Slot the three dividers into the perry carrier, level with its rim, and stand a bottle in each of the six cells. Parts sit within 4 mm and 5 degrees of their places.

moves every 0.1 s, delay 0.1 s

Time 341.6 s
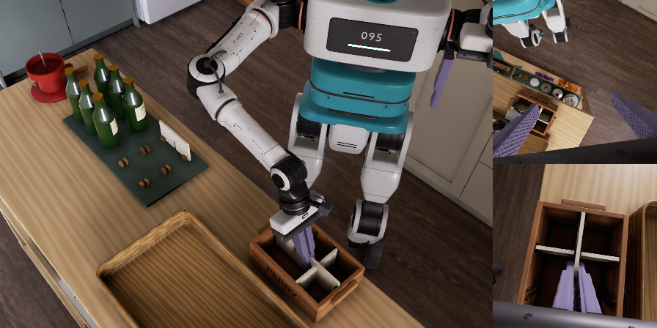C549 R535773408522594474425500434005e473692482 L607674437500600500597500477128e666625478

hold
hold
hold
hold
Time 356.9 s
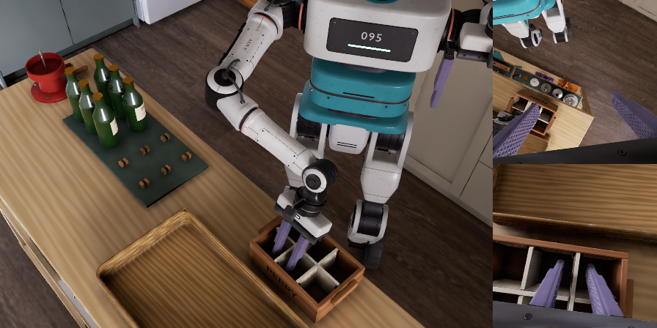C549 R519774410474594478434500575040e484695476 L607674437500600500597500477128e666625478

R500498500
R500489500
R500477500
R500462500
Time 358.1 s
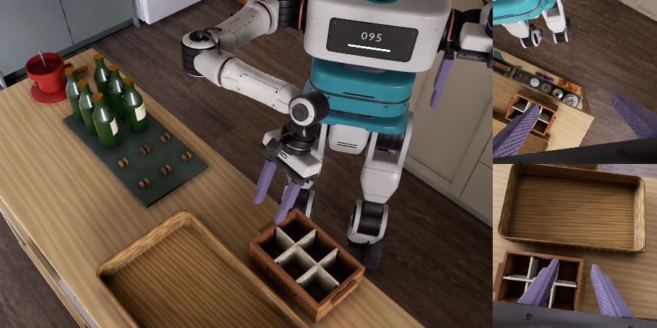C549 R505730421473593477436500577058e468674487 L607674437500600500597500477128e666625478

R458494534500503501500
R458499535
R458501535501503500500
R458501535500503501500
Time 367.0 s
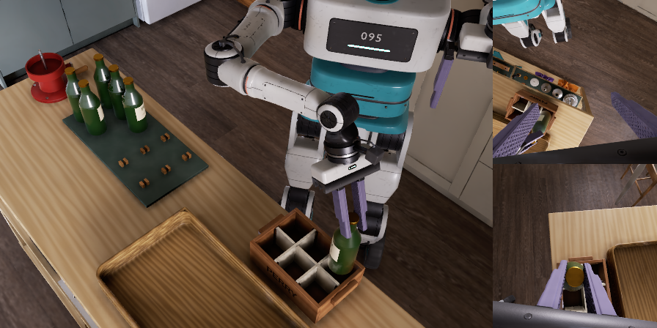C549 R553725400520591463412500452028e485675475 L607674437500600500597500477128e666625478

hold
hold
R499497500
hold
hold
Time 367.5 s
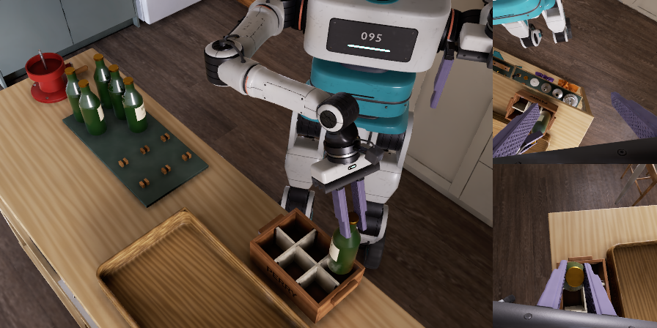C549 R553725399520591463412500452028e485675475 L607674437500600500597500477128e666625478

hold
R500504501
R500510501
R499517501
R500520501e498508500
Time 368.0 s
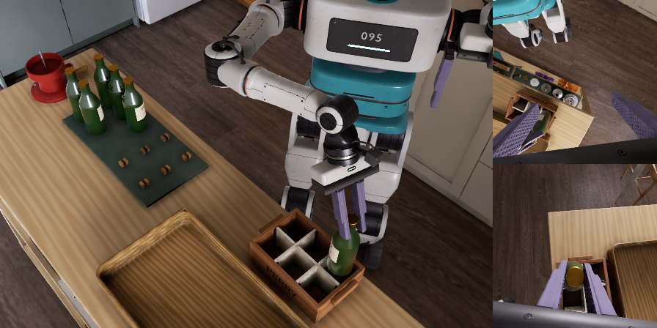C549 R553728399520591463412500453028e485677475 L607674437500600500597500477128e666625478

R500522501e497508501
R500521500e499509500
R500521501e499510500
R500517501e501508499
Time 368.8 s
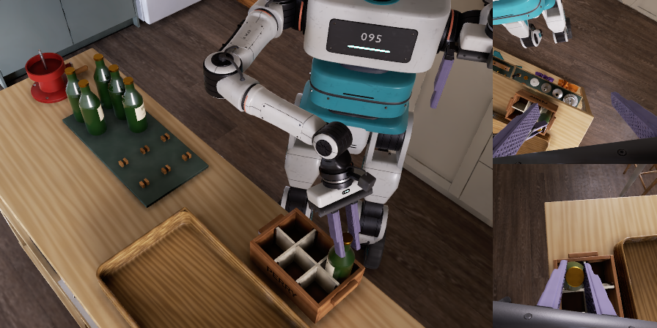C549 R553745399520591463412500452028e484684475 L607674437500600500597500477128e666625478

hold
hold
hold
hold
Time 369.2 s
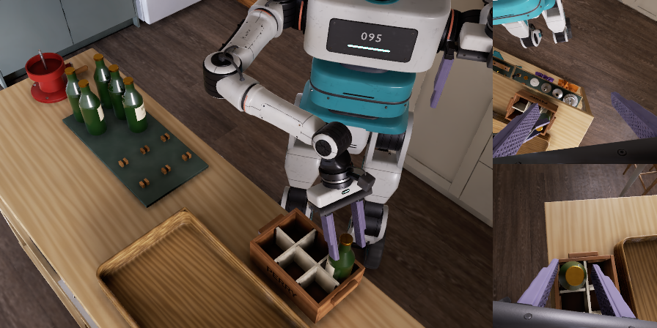C549 R553744400520591463412500452058e484684475 L607674437500600500597500477128e666625478

hold
hold
R501501500
hold
R501501500
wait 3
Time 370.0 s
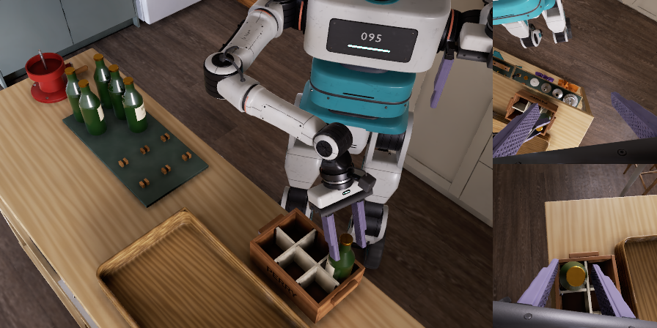C549 R553745400520591463412500452058e484684475 L607674437500600500597500477128e666625478

R500489500
R498477501
R489467506500503500500
R479465513500506500500
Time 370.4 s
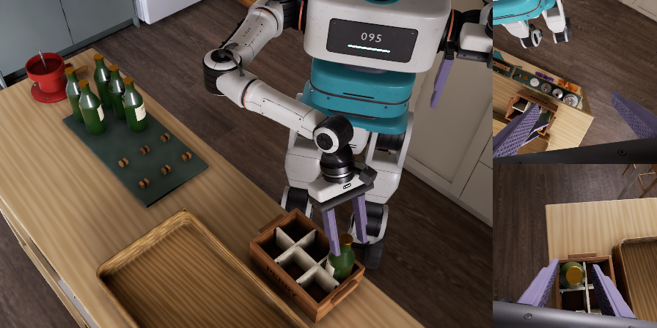C549 R551736401520591462411500454058e482680476 L607674437500600500597500477128e666625478

R467474520500510500500
R459488526501512500500
R455497528501513500500
R454499528500513500500
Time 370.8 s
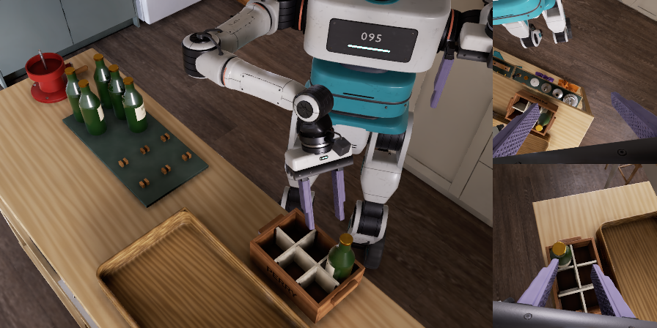C549 R535729411513590459405500470058e468676486 L607674437500600500597500477128e666625478

R454500529501513500500
R454501529501513500500
R454501529501514501500e473499534
R454501529501514501500e475499536
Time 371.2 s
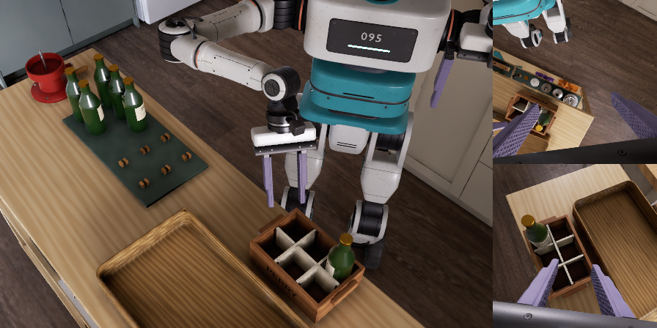C549 R514729424504590457401500490058e454676501 L607673437500600500597500477128e666625478

R454501529501513500500e477500539
R454501529501513500500
R455500529501513500500
R455500530501513500500
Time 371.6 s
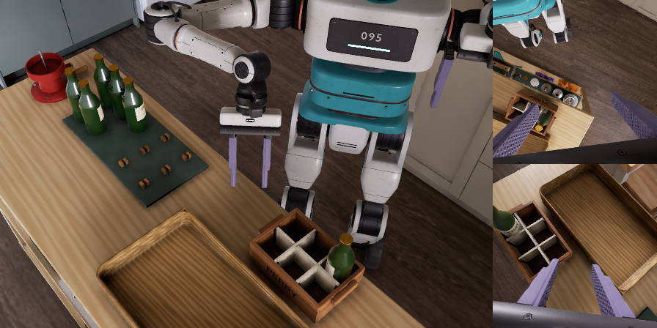C549 R494729436496590458401500510058e445677519 L607674437500600500597500477128e666625478

R455500531501514500500
R456500532500514501500
R457500533500513501500
R458500534501513500500
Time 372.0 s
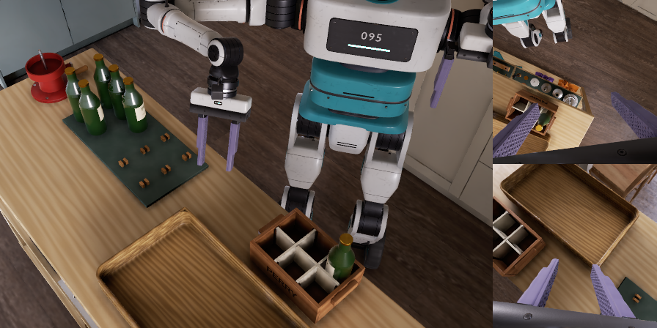C549 R474729451487590459405500530058e440680539 L607674437500600500597500477128e666625478

R459500536501513500500
R460501536501514500500
R461501537501514501500
R461500538500514501500
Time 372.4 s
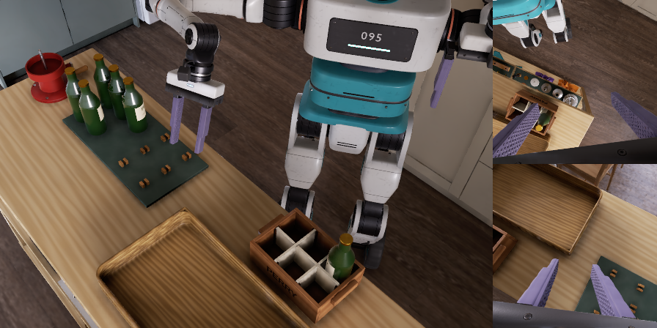C549 R456729467479591463413500549058e441683559 L607674437500600500597500477128e666625478

R463500540500513500500
R464500541501513500500e514510540
R465500541501514500500e515512536
R466500542500514500500e517512533
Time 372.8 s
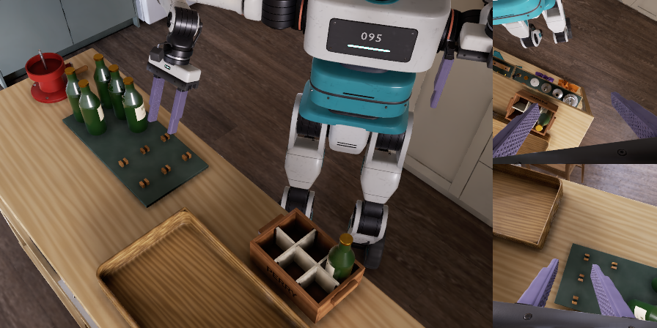C549 R440729484473591468425501566058e447687578 L607674437500600500597500477128e666625478

R467500543500513501500
R468500545501513501500
R469499545501513500500
R471500545501513500500e521508527
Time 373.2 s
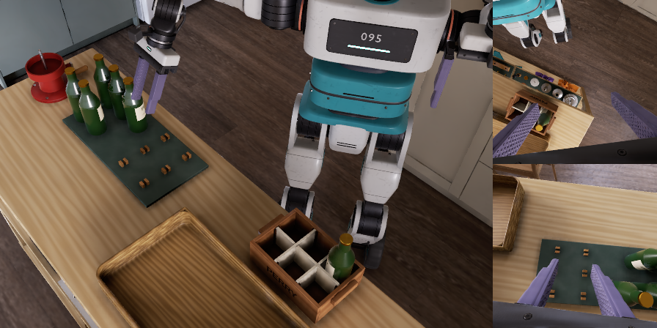C549 R425729504467591474440501580058e456691593 L607674437500600500597500477128e666625478

R472500546500513501500e522509523
R473500547500513501500e522507521
R476502545501513500500e519504518
R480503540501511500500e517504515
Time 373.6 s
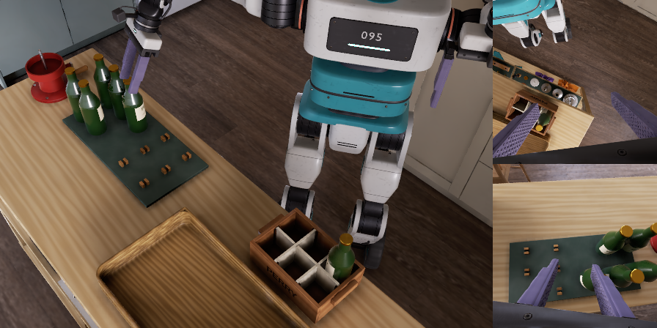C549 R413729524462591481457500590058e466694602 L607674437500600500597500477128e666625478

R485506528500508500500
R491508517500505500500
R496506508
hold
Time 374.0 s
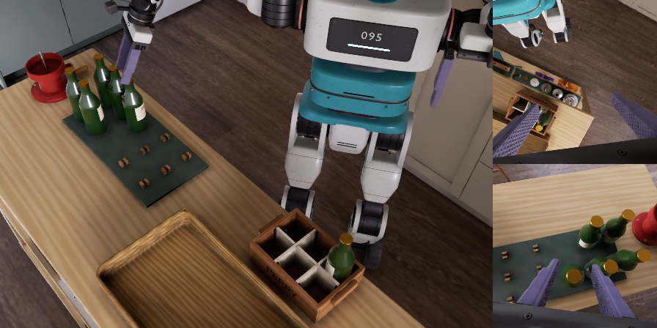C549 R409732533461591485464500593058e470695606 L607674437500600500597500477128e666625478

R500500500
hold
R500501500
R500507499
R501515499
R501521500
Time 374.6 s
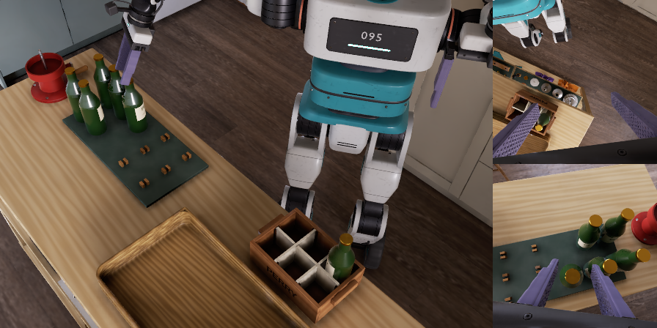C549 R409734533461591485464500593058e471695606 L607674437500600500597500477128e666625478

R500524500e506506504
R500521500e504506502
R500515500e502504500
R500508500
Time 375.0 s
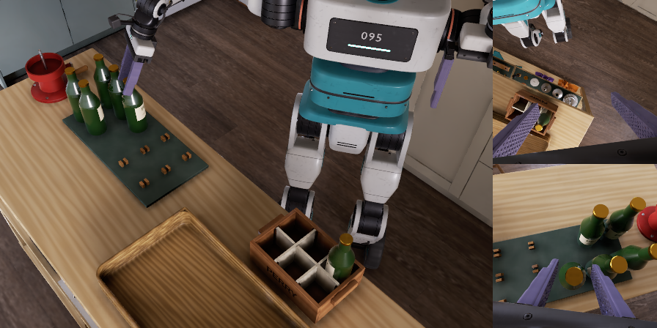C549 R409744533461591485464500593058e472697607 L607674437500600500597500477128e666625478

hold
hold
R501500500500500500460
R500500500500500500460
R500500500500500500460
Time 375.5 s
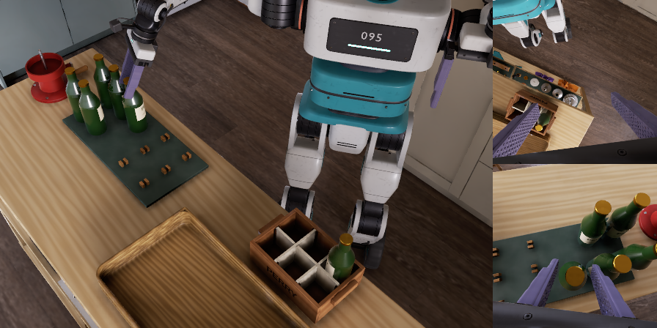C549 R409745533461591485464500593058e473697607 L607674437500600500597500477128e666625478

hold
hold
hold
R500500500500500500460
R500500500500500500471
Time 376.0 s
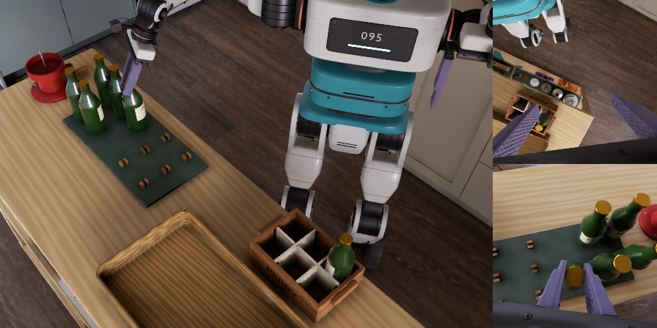C549 R409745533461591485464500593028e473697607 L607674437500600500597500477128e666625478

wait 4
R500489500
R500476499
R502461494500499500500e488494492
R507452487500497501500e484494489
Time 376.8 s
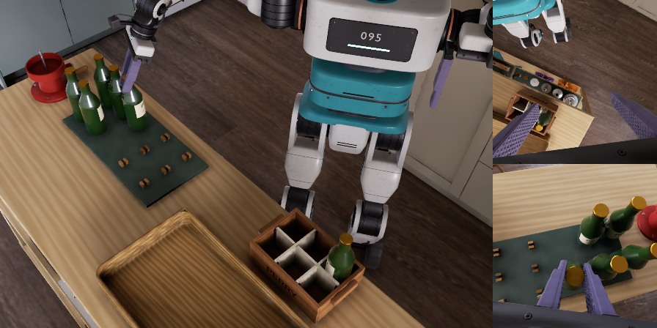C549 R409738533462591485464500593028e470695606 L606674437500600500597500477128e666625478

R513456475499493501500
R519467464499490501500
R524481456500489501500
R526491453500488501500
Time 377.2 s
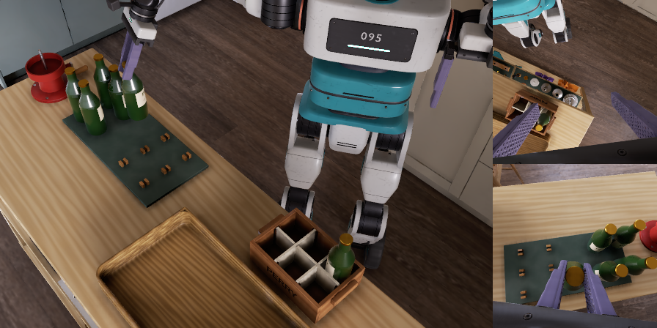C549 R416722520463591480454500589028e460691597 L606673437500600500597500477128e666625478

R527496452499487500500e478494473
R528498453499487500500e478497470
R530499453500487500500
R532499454500487500500
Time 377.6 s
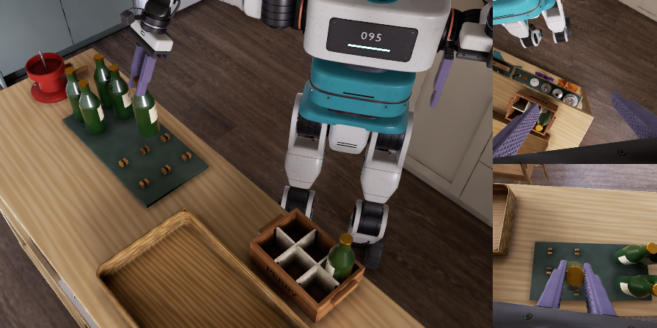C549 R428721499467591474437500578028e451688585 L606674437500600500597500477128e666625478

R532498455499487500500
R533498456499487500500
R534498457500487500500
R535498457500487500500
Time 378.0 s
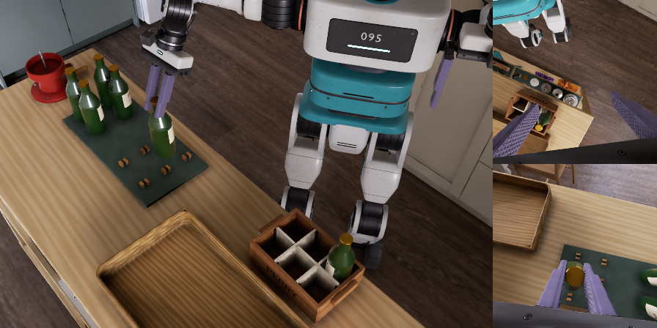C549 R443721479473591468423500564028e443684568 L606673437500600500597500477128e666625478

R535498458500487500500
R536498459500487500500
R537497459499487500500e497491455
R537498460499487500500e499492457
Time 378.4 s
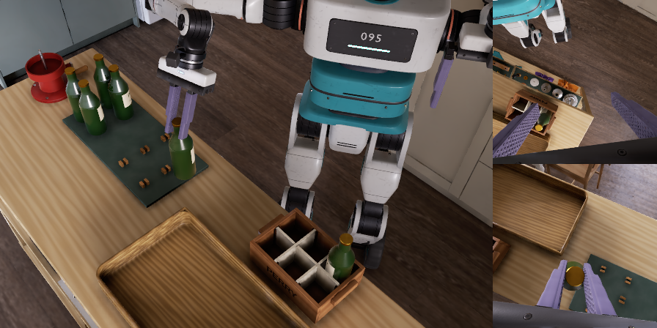C549 R459721461480591464412500547028e440681547 L606674437500600500597500477128e666625478

R538498461499487500500e502492457
R539499462500487499500
R539497462500487500500
R540498463500487500500
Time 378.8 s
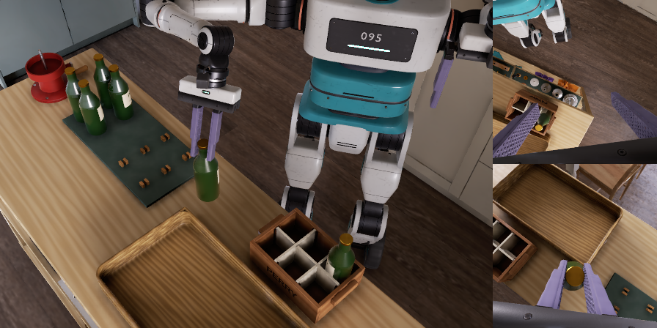C549 R476721443488591460404500529028e442678527 L607674437500600500597500477128e666625478

R541498463499487500500
R541498463499487500500
R541498464499488500500e519496460
R541498465499488499500e521495463
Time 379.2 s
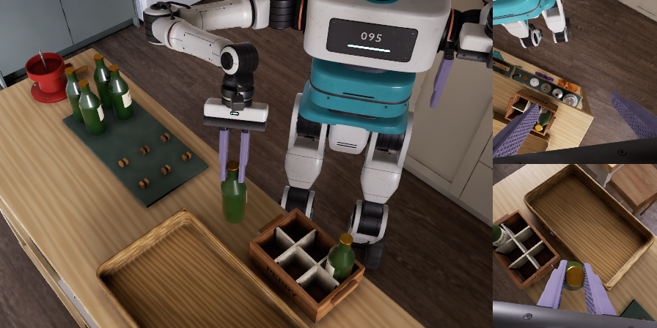C549 R494721427496591459400500510028e450677508 L607674437500600500597500477128e666625478

R540498465500487500500e524495464
R541498464500487500500e527497464
R541497464499487500500e529498466
R541497465499487500500e531500468
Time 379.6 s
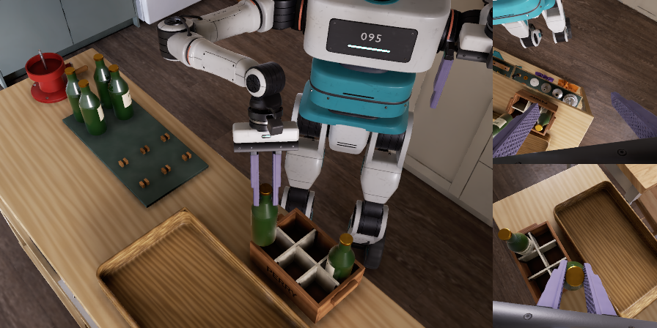C549 R512721411504591459400500490028e462675492 L607673437500600500597500477128e666625478

R540498465499487500500e534501469
R540499465499488499500e536499472
R536501468499489500500
R532502472499490500500
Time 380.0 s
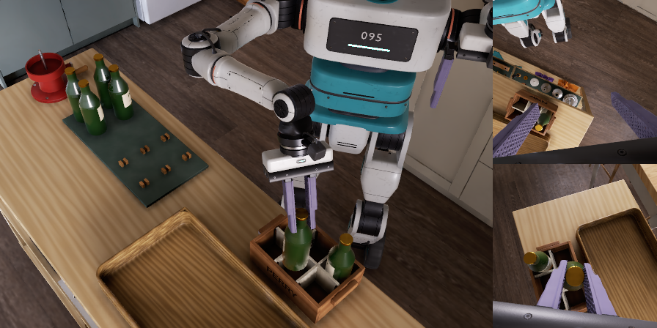C549 R530722395513591461404501471028e479675479 L607674437500600500597500477128e666625478

R522505480499492500500
R513507488499495500500
R505505495
hold
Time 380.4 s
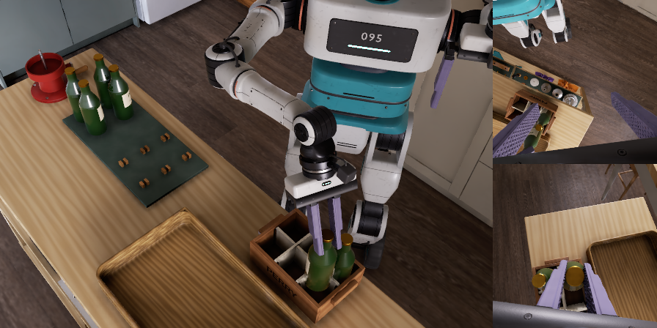C549 R539725388516591461408500461028e487677475 L607674437500600500597500477128e666625478

hold
hold
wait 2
R499497501
hold
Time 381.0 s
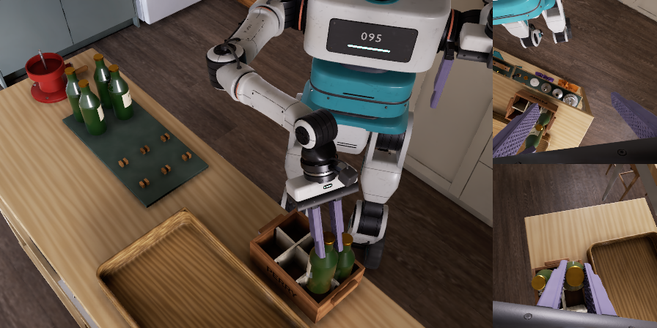C549 R539725387516591461408500462028e486677475 L607674437500600500597500477128e666625478

hold
hold
R501503501
R501509501
R500516501
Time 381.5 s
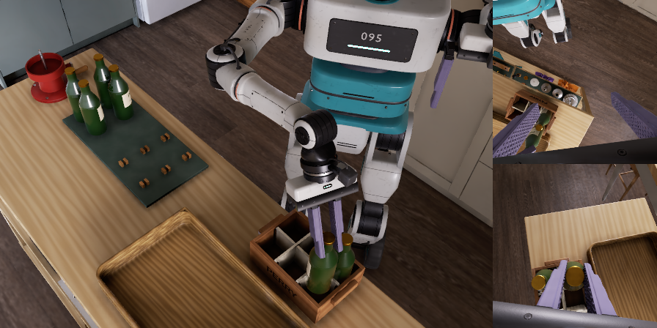C549 R540727388516591461408500462028e486678475 L607674437500600500597500477128e666625478

R500521501
R500523501
R500522501
R500520501
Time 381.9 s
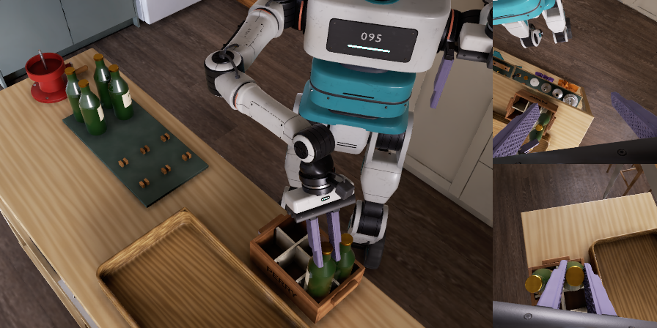C549 R539737388516591461408500461028e485683475 L607674437500600500597500477128e666625478

R500517501
R500513501
R500510500500500500529
hold
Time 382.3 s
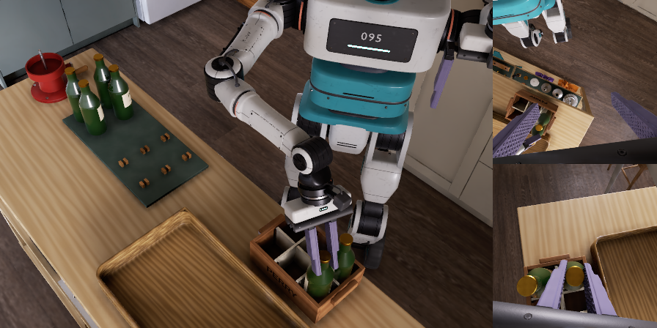C549 R539745388516591461408500462028e485687475 L607674437500600500597500477128e666625478

hold
R500499501
hold
hold
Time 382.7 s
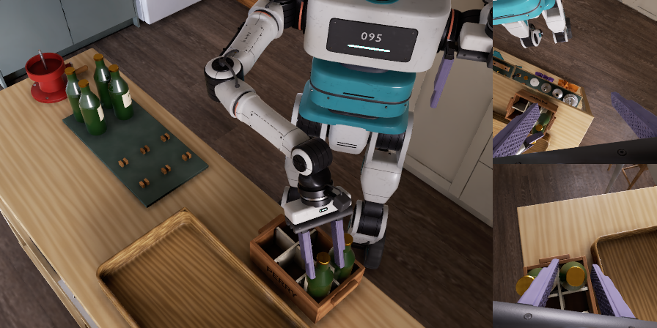C549 R540744388516591461408500462057e485687475 L607674437500600500597500477128e666625478

hold
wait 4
R500501500
hold
hold
